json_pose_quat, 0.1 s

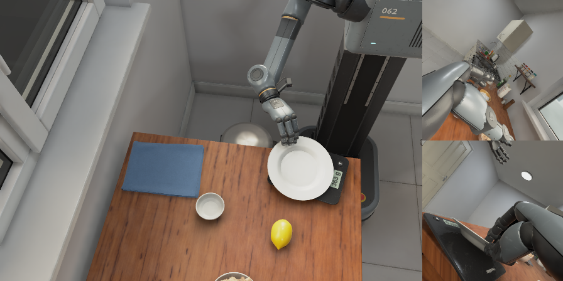R 306 -254 75, 61 34 -72, 62 36 70, 0, tips 17 38 123, 24 51 123, 6 52 124, -13 51 119. L 561 4 439, 28 -95 -13, -96 -28 -2, 96, tips 17 13 122, 29 -106 124, 6 -107 125, -18 -107 121. Camera 987 -324 1167, -50 -14 -85, -17 98 -6
{"right": {"position": [0.306, -0.254, 0.075], "rotation": [0.191, 0.465, 0.801, 0.325], "gripper": 0.000, "thumb": [0.017, 0.038, 0.123], "index": [0.024, 0.051, 0.123], "middle": [0.006, 0.052, 0.124], "ring": [-0.013, 0.051, 0.119]}, "left": {"position": [0.561, 0.004, 0.439], "rotation": [0.391, 0.597, -0.458, 0.530], "gripper": 0.096, "thumb": [0.017, 0.013, 0.122], "index": [0.029, -0.106, 0.124], "middle": [0.006, -0.107, 0.125], "ring": [-0.018, -0.107, 0.121]}}

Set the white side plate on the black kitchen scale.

{"right": {"position": [0.301, -0.257, 0.056], "rotation": [0.184, 0.468, 0.806, 0.313], "thumb": [0.021, 0.063, 0.111], "index": [0.023, 0.036, 0.116], "middle": [0.006, 0.048, 0.122], "ring": [-0.013, 0.052, 0.119]}}
